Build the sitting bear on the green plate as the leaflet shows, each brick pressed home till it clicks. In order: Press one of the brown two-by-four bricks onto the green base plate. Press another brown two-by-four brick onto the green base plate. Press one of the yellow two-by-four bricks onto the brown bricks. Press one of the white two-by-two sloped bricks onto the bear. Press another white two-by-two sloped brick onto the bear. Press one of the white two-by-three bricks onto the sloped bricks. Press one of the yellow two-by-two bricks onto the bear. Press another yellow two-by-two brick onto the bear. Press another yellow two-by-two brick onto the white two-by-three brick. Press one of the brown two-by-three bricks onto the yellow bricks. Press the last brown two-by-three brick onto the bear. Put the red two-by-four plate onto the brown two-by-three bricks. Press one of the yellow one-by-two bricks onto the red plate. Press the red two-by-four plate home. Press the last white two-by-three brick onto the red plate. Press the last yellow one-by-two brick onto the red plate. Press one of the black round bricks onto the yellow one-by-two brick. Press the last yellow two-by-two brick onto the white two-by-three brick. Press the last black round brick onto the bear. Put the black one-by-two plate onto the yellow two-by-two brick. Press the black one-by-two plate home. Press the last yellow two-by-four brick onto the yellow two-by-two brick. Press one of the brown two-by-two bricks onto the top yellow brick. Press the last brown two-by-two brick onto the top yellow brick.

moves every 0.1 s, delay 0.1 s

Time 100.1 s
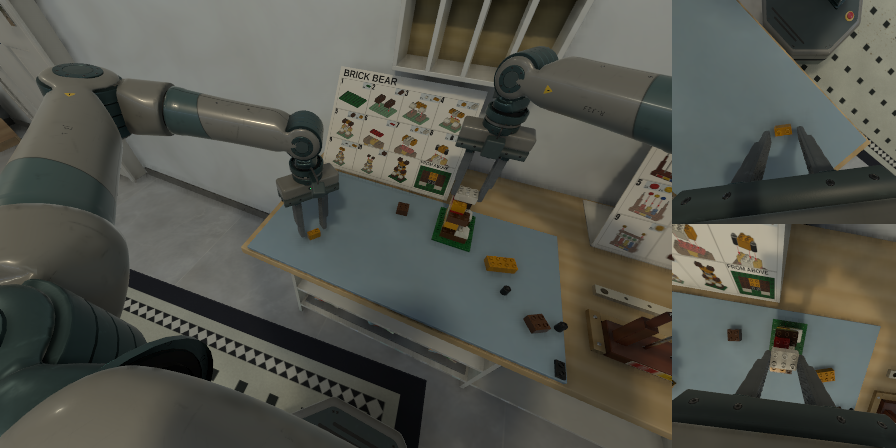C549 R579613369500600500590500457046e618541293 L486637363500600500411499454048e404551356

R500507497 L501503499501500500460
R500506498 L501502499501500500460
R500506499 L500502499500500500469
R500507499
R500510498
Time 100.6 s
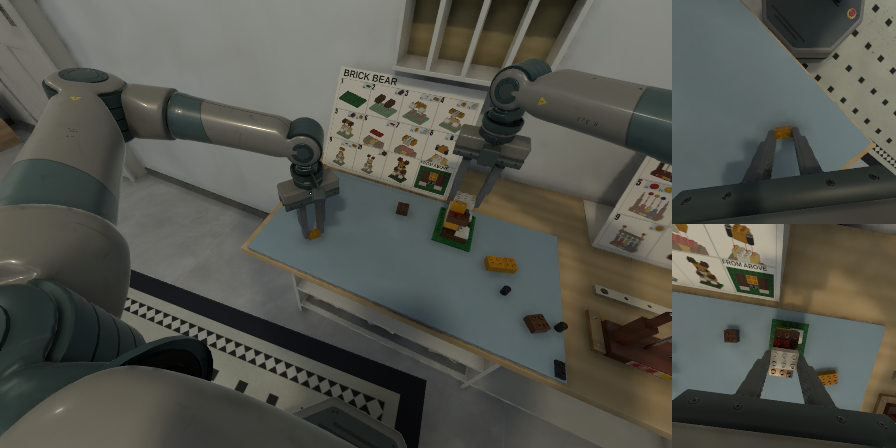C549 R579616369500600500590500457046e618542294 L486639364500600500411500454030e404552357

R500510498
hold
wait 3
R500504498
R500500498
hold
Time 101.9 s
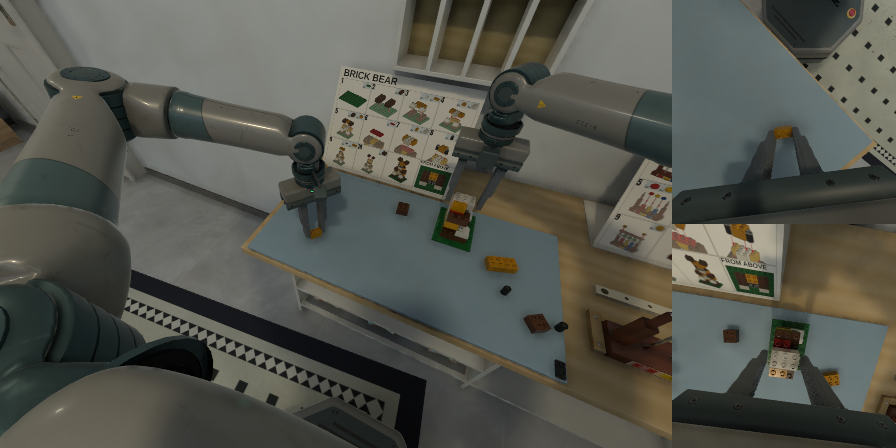C549 R579617369500600500590500457060e619542293 L489636364500600500410500457030e408550358

R501487499 L564469508500518500500e563483520
R501476496500500500478 L572471509500520500500e568483518
R505469485 L574473509500520500500
R509469471 L575474510501521499500
R516476455 L576474509501521499500
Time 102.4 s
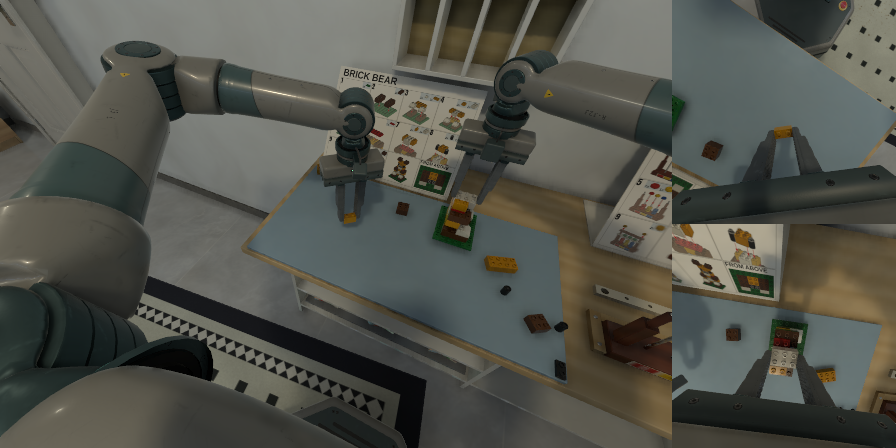C549 R579609366500600500590500457046e621537290 L515624368499600499402499481030e435543365

R520487442e542489462 L576474509501521499500
R522504436e545497457 L576475509501521500500
R522518436499501501500 L576476510501521499500
R521532439 L575477510501521499500
R520541442 L575477511501520499500
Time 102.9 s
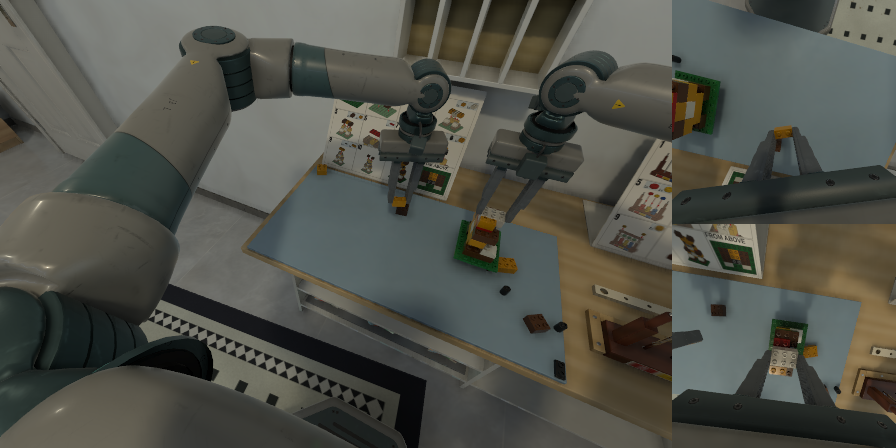C549 R587609345500600502590501457046e639536273 L546616372499600499401499511030e464540365

R520554440 L575479511501520499500
R522567440 L575483511501520500500e580499474
R521570448493501498500 L566492509501518500500e571500473
R501500508500500501500 L486506499500495500500e484502506 B500500500
hold
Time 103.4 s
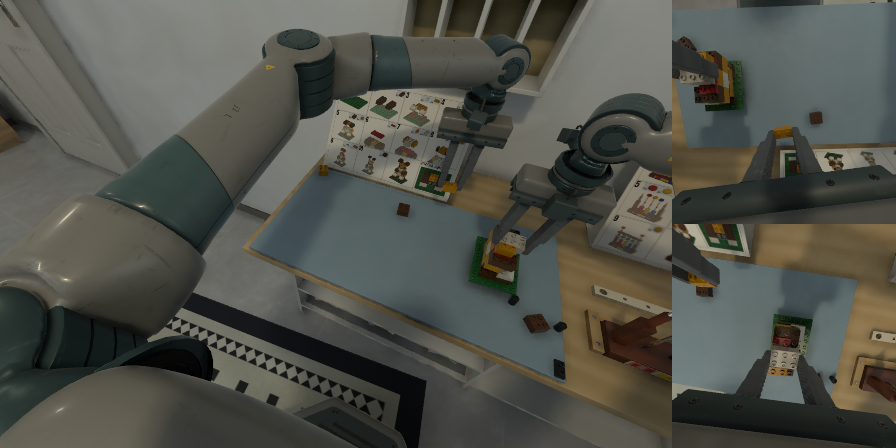C548 R590613334497600506590506457047e646540265 L574609377499600499407500537030e492540358

R499500507
hold
hold
R500501500502500500500 L497499498
hold
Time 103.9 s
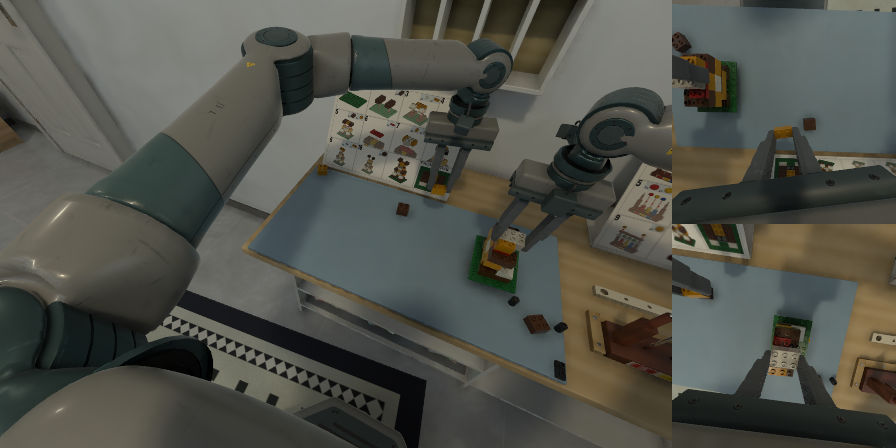C549 R590612335497600506590505457047e645539265 L563611375500600499404500527030e479540361

hold
hold
hold
hold
hold
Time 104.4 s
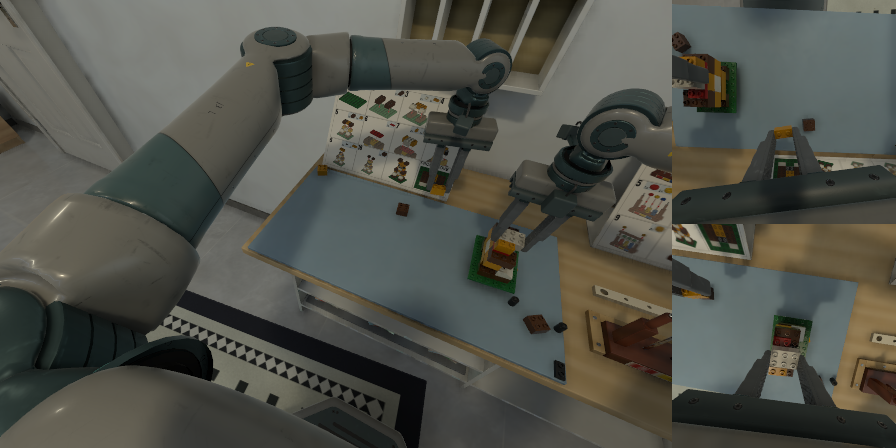C549 R590612335497600506590505457047e645539265 L563611375500600499404500526030e479540361

R501501501500500501500
R502500502498500503500
R503499504497500504500
R504499505496500506500
R504499505496500505500
R504498503496500505500
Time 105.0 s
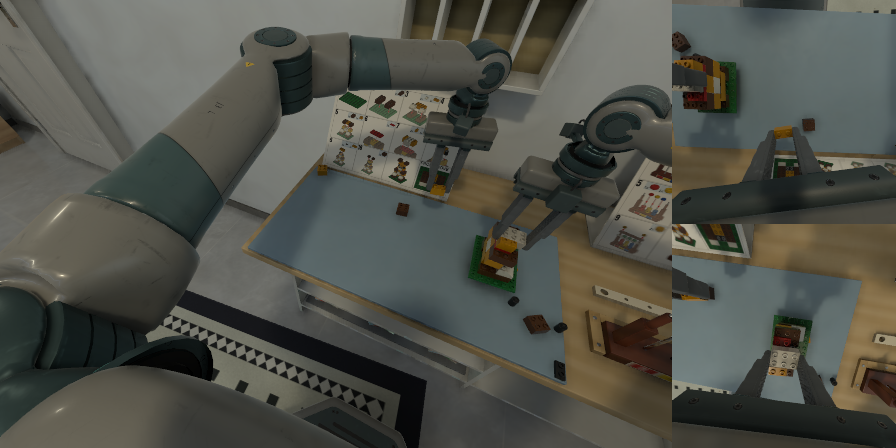C549 R591612336491600502590509457047e645540265 L563611375500600499404500526030e479540361

R502496502
R501494501
R499492500
R499491499
R499493499
